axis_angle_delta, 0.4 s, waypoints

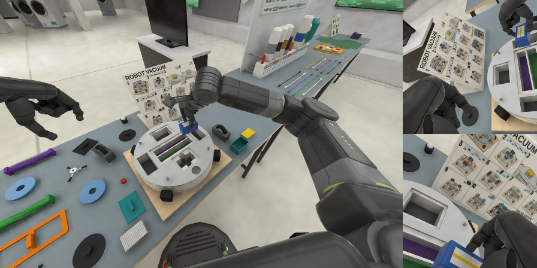R 490 -45 1001, -5 1 -100, 94 34 -4, 18, tips 14 24 124, 15 70 125, 6 45 62, -10 43 56, -22 42 51. L 386 259 1146, -1 0 -100, -85 53 1, 34, tips 15 -13 125, 15 -80 125, 6 -44 74, -10 -40 66, -21 -39 60. Base. Head -11 46. Camera 93 -15 1377, 65 -14 -75, -20 -98 1

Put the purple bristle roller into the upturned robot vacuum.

right position: -7.0 2.0 -2.0; rotation: 0.03 0.20 0.98 6.5; gripper: 0.3; thumb: 0.3 2.2 -0.6; index: 0.4 -2.2 -0.6; middle: 0.0 0.0 0.0; ring: 0.0 0.0 0.0; little: 0.1 -0.1 0.1
left position: 3.0 7.9 -4.8; rotation: -0.02 -0.01 1.00 12.1; gripper: 2.6; thumb: 0.0 -0.5 0.0; index: 0.0 0.5 0.0; middle: 0.0 0.0 0.0; ring: 0.0 0.0 0.0; little: 0.0 0.0 0.1
base: 0.0 0.0 -0.1
